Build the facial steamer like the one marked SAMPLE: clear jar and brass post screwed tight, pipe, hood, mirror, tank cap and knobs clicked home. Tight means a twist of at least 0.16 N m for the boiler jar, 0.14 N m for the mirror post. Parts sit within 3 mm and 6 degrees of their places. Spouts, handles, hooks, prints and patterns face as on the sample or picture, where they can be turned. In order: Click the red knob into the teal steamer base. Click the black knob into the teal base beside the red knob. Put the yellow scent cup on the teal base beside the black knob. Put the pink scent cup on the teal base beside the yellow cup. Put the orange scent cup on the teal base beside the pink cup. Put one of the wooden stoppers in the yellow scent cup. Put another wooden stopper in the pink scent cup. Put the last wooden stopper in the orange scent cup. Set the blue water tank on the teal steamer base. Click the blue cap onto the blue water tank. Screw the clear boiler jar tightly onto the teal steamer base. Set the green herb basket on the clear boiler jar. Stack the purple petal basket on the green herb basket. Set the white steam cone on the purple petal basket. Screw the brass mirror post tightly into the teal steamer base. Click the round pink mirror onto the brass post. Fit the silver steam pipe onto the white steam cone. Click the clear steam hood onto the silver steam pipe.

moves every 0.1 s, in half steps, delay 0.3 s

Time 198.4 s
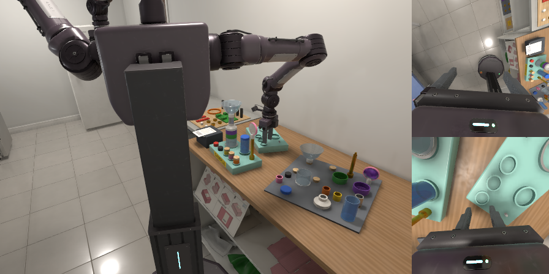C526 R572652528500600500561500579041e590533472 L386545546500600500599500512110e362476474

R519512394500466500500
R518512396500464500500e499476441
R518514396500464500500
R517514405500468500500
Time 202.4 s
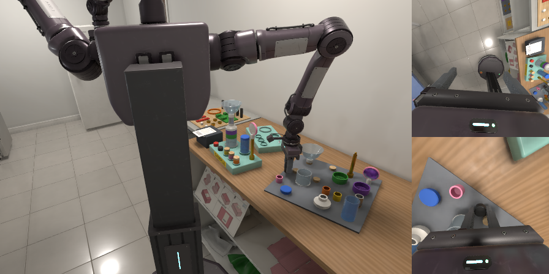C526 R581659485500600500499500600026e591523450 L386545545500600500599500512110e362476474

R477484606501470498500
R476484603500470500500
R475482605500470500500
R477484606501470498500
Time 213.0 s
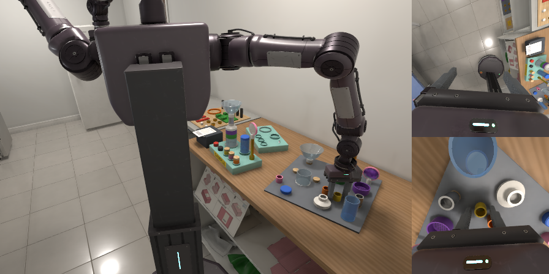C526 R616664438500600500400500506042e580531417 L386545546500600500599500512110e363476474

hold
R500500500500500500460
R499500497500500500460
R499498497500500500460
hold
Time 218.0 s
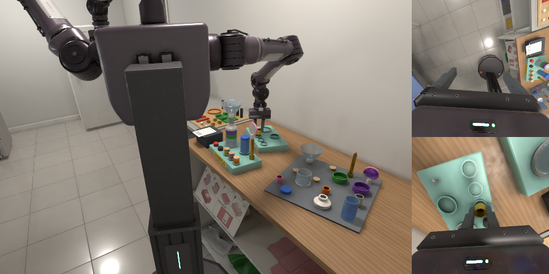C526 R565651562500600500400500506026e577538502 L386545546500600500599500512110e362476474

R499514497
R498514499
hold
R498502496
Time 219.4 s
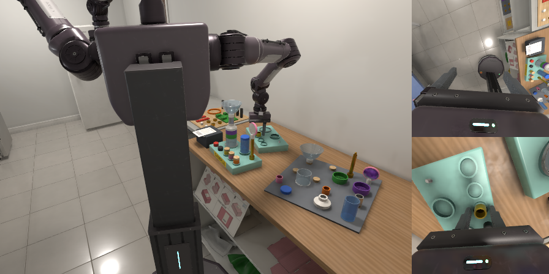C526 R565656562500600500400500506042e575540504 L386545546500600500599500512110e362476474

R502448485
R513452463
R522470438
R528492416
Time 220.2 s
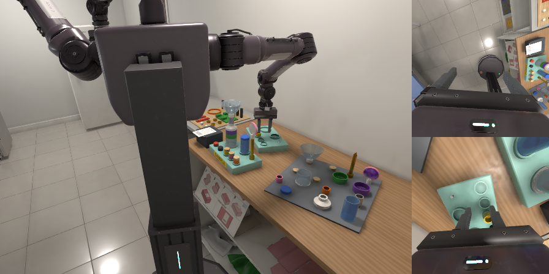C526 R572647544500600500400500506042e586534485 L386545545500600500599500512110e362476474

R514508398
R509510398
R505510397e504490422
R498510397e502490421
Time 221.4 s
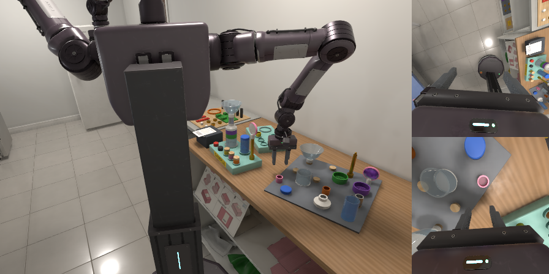C526 R573655479500600500400500506042e590523441 L386545545500600500599500512110e362475474

R493502477
hold
hold
hold
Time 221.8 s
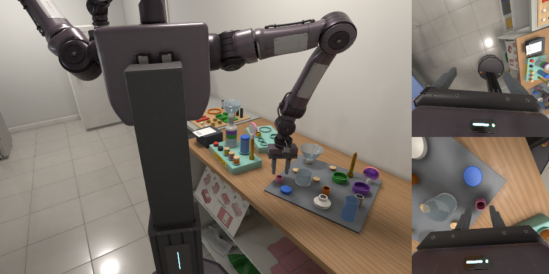C526 R570657469500600500400500506042e590519443 L386545546500600500599500512110e363476474

R498516499e506510528
R498530499e511518551
R498532499e509518546
R498524499e505518534
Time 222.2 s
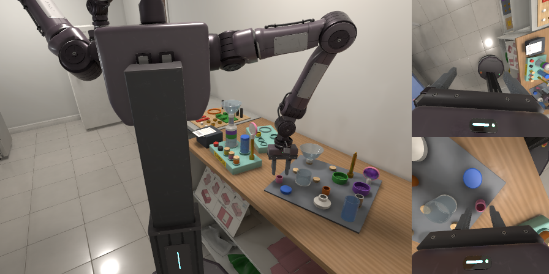C526 R570658469500600500400500506042e590519445 L386545545500600500599500512110e363476474

R499512497
hold
hold
hold
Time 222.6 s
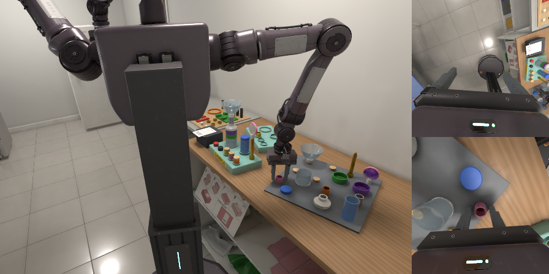C526 R570664470500600500400500506042e591523453 L386545546500600500599500512110e363476474

R498500499500500500460
R498500499500500500460
R498498499500500500460
hold
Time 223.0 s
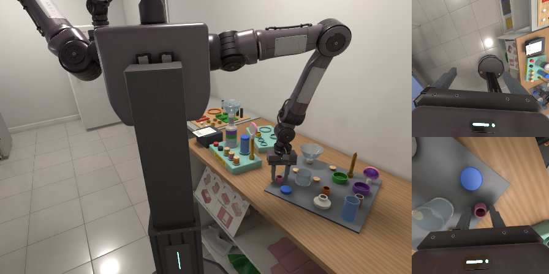C526 R570664469500600500400500506042e591523453 L386545545500600500599500512110e363476474

hold
R498500496500500500466
hold
hold
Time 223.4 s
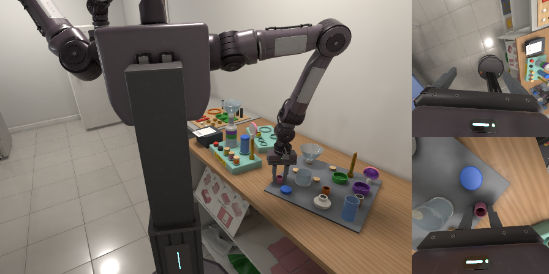C526 R570664469500600500400500506026e591523453 L386545546500600500599500512110e363476474

R499498497
R499486497
R501472503e496480491
R508466529
R518468558
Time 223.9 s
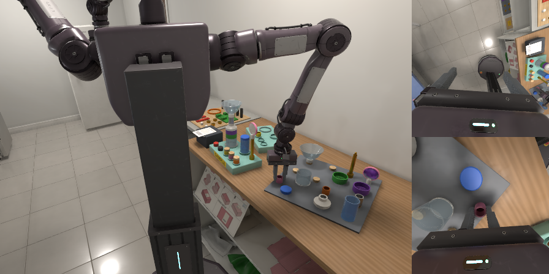C526 R570663469500600499400500506026e591522452 L386545546500600500599500512110e363476474

R524474583
R525482596
R524486602
R518486603
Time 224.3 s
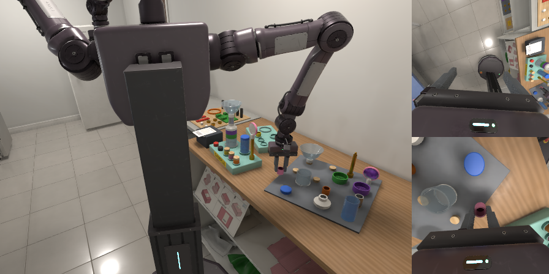C526 R574656481500600500400500506026e591519451 L386545545500600500599500512110e363476474

R511484603
R502484603
R493486602
R484490601
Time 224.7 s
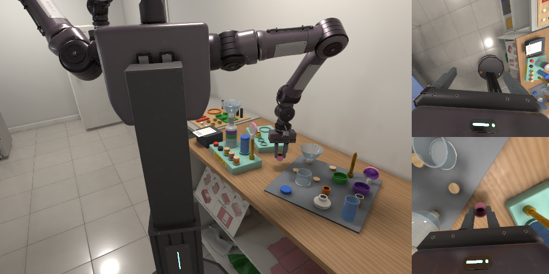C526 R578653504500600499400500506026e592525458 L386545546500600500599500512110e363475474

R477492601
R471492600
R466494597
R464498588e472530575
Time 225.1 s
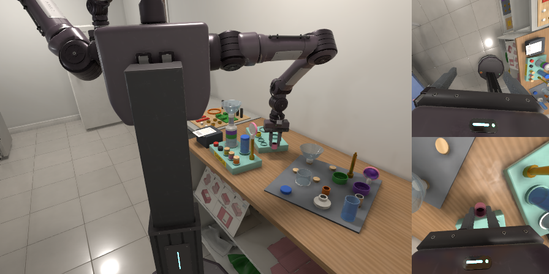C526 R575651527500600499400500506026e590534472 L386545546500600500599500512110e362475474

R468498570e472520568
R478498550
R486500527
R493498512503500499500
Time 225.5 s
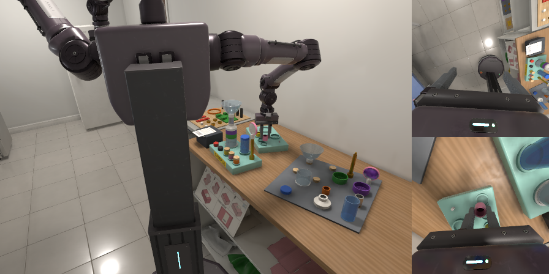C526 R568651546500600499400500506026e585540487 L386545546500600500599500512110e362476474

R496496502
R498498499
hold
hold
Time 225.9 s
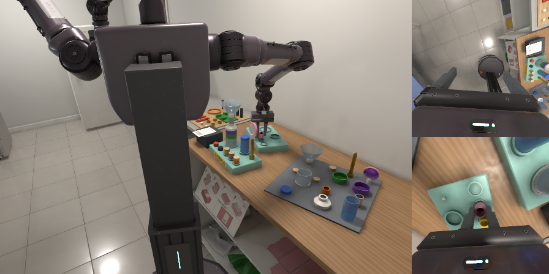C526 R566651551500600500400500506026e584541490 L386545546500600500599500512110e362476474

R499504497
R499512497
R499514497
R498512496
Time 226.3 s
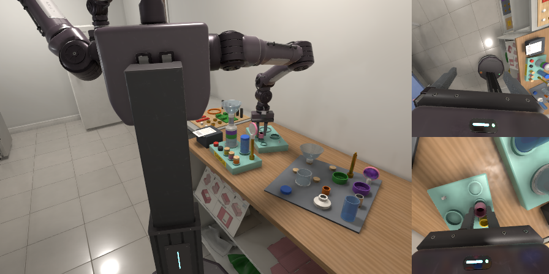C526 R567651551500600500400500506026e583541490 L386545546500600500599500512110e362476474

R498514496
R499514497
R498508499
hold
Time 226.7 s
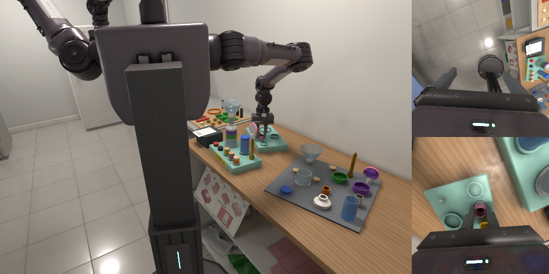C526 R567655551500600500400500506026e583543491 L386545546500600500599500512110e362476474

hold
hold
R498502499500500500516
hold
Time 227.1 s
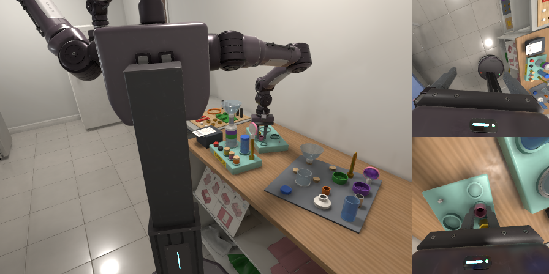C526 R567656551500600500400500506026e582543492 L386545545500600500599500512110e362476474

hold
hold
hold
hold
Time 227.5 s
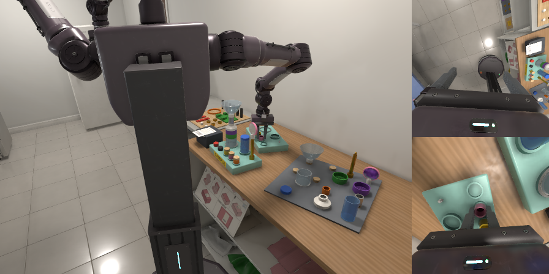C526 R567656551500600500400500506036e582543492 L386545546500600500599500512110e362476474

R498484496
R498460496
R505446484
R515450460
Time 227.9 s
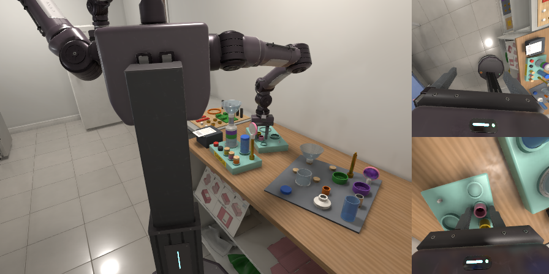C526 R567655551500600500400500506042e582543491 L386545546500600500599500512110e362476474

R526468431
R534486411
R539500399
R540504398
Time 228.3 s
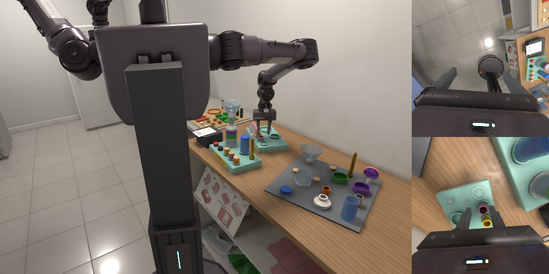C526 R570646543500600500400500506042e587537481 L386545546500600500599500512110e362476474

R540504398
R540504398
R539502399
R540502398e497466437
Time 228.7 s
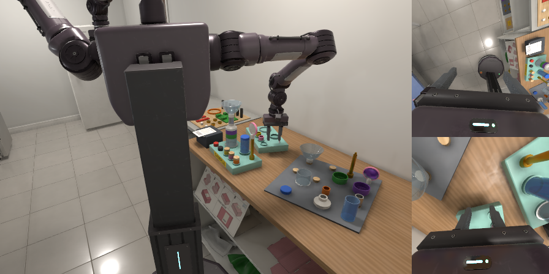C526 R579646521500600500400500506042e592529464 L386545545500600500599500512110e362476474

R542504399e494468442
R542504399e490466447
R540502398e488466450
R540502398e487470457
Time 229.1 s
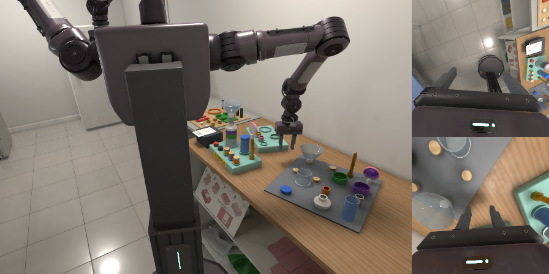C526 R588647499500600500400500506042e591521450 L386545546500600500599500512110e362476474

R539504399e487474464
R540504398
R540502398
R542504399
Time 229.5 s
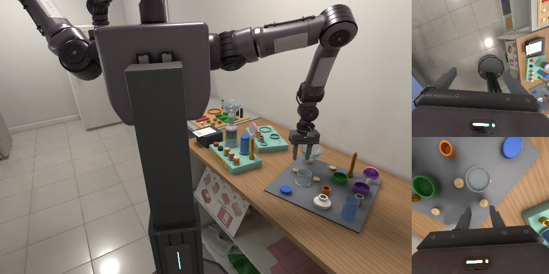C526 R598649477500600500400500506042e588514440 L386545546500600500599500512110e362475474

R536512407e495500485
R530528422e503518495
R520536444e509528508
R512532470e510528514
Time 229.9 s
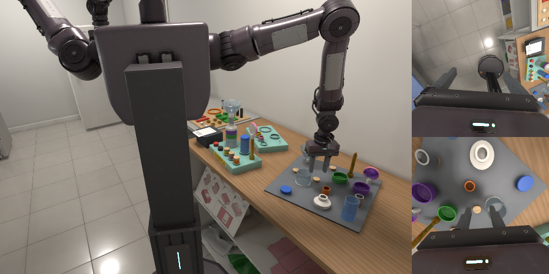C526 R606650455500600500400500506042e586510435 L386545546500600500599500512110e362475474

R504518486
R499506494
hold
hold
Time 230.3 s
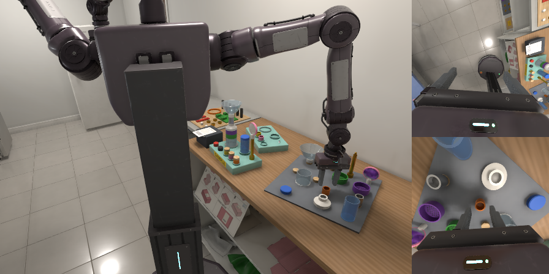C526 R610657448500600500400500506042e588515437 L386545546500600500599500512110e363475474

hold
hold
R500514500
R500528500
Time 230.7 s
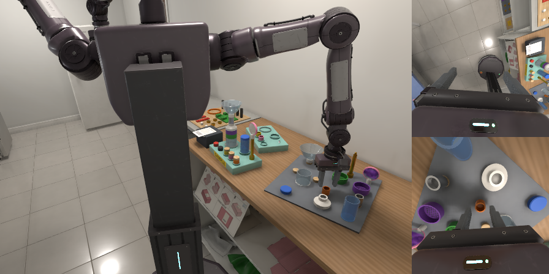C526 R610657447500600500400500506042e588515437 L386545546500600500599500512110e362475474

R498530499
R497524498
R499512497
R499502497
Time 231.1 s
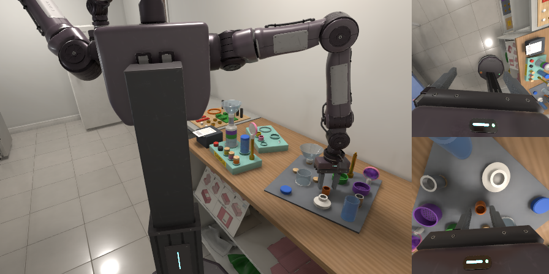C526 R610662448500600500400500506042e589519440 L386545546500600500599500512110e363475474

hold
R497498498
hold
hold
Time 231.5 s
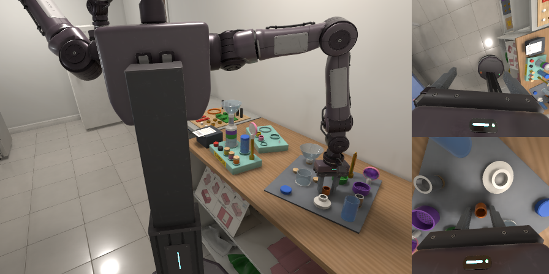C526 R610664447500600500400500506042e590521442 L386545546500600500599500512110e362475474

R498498499500500500460
R498498499500500500460
R499500497500500500460
hold
R498498499500500500472
hold
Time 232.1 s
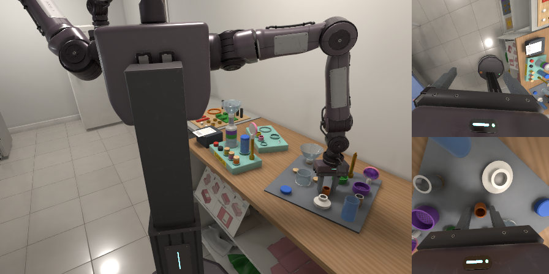C526 R610664448500600500400500506035e590521442 L386545546500600500599500512110e363475474

R499492497
R499478497
R494458506
R486440522e482452468
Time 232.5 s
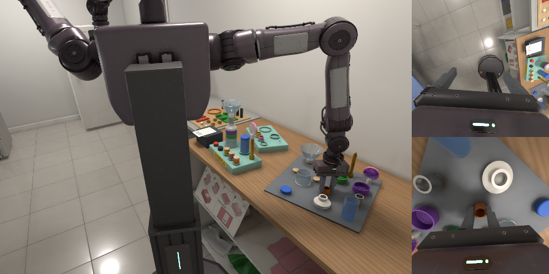C526 R610664448500600500400500506026e590521441 L386545546500600500599500512110e362475474

R476434542e480450468
R469438561e484460481
R461458577
R459484590
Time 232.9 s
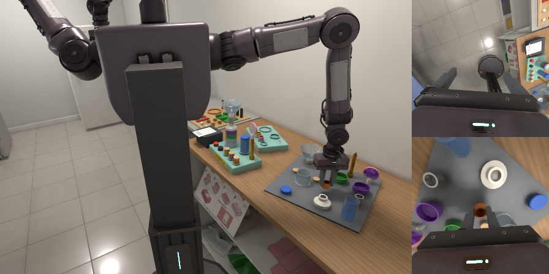C526 R608654451500600500400500506026e586511435 L386545546500600500599500512110e363476474

R455502595
R456506593e517532534
R455504592e517536534
R455502592e516538538
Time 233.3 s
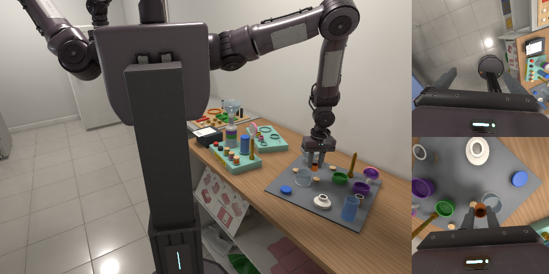C526 R600647469500600500400500506026e587511439 L386545546500600500599500512110e363475474

R454504594
R454504594
R455504595
R456504593
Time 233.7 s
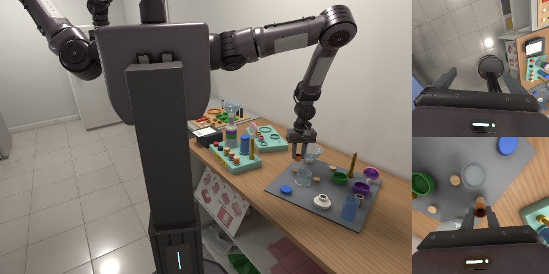C526 R590648490500600500400500506026e590519447 L386545546500600500599500512110e362475474

R455504592
R455504592
R455504592
R457502589
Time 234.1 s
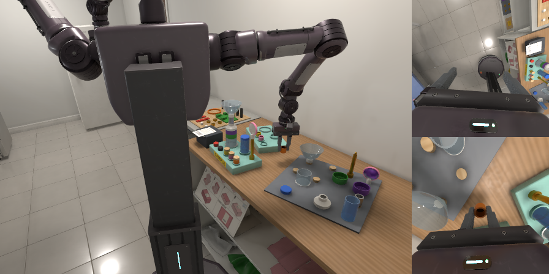C526 R581649511500600500400500506026e592528461 L386545546500600500599500512110e362475474

R461502577
R471502558
R482500536
R489498517
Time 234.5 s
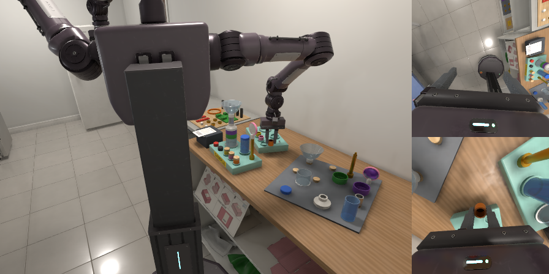C526 R571650532500600500400500506026e589536477 L386545546500600500599500512110e362475474

R494498506
hold
hold
hold
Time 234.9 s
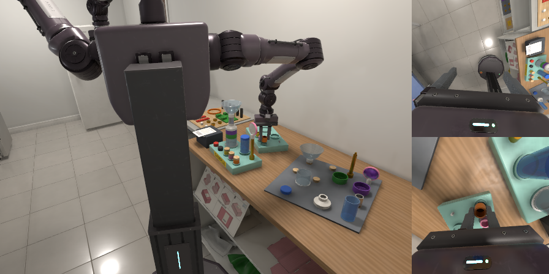C526 R568651539500600500400500506026e587538481 L386545546500600500599500512110e362475474

R498506499
R498512499
R499514497
R499512497
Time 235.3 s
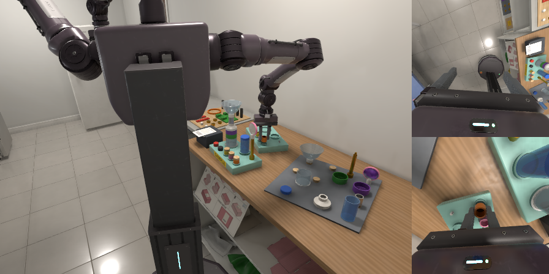C526 R568651539500600500400500506026e587539482 L386545546500600500599500512110e362475474

R498514496
R498514496
hold
R498500499
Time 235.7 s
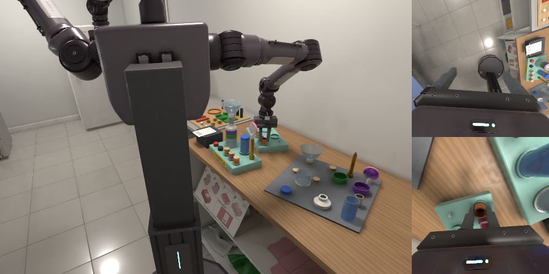C526 R568654539500600500400500506026e587540483 L386545546500600500599500512110e362475474

hold
hold
R498500499500500500515
hold
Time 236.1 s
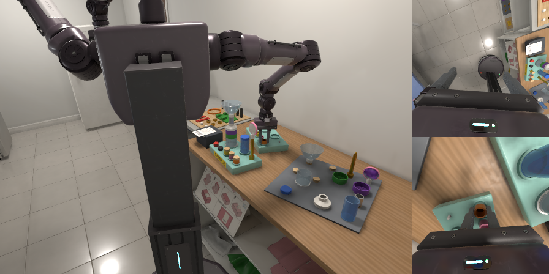C526 R568656539500600500400500506026e586541483 L386545546500600500599500512110e362475474

hold
hold
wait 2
R499484497
R499460497
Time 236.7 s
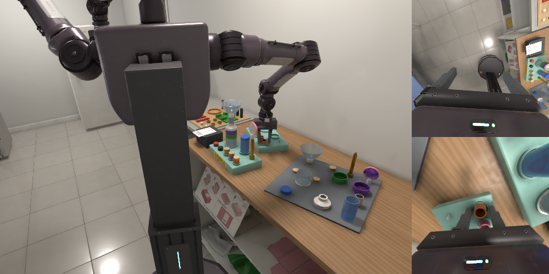C526 R568656539500600499400500506041e586541483 L386545546500600500599500512110e362475474

R505450484
R515460460
R526480436
R533502420
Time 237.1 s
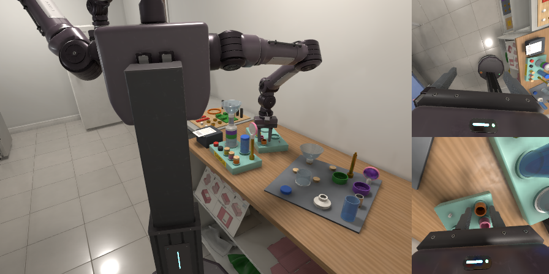C526 R568651539500600500400500506041e588538480 L386545546500600500599500512110e362475474

R539516411
R539520411
R537522410e506476449
R537520410e503476453
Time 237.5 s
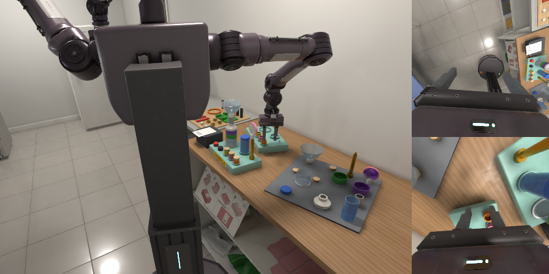C526 R575649525500600500400500506041e591531468 L386545545500600500599500512110e362475474

R539520411e501478456
R539520411e498476468
R536522416e498480480
R532520426e498486487
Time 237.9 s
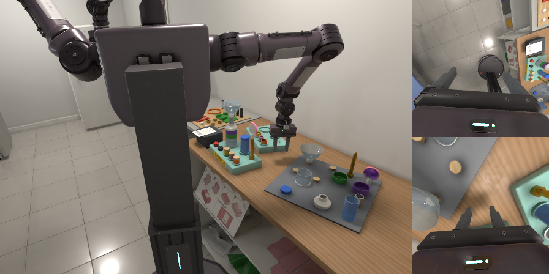C526 R584653505500600500400500506041e592525457 L386545546500600500599500512110e362475474

R523516444e499492490
R514510462
R507504481
hold
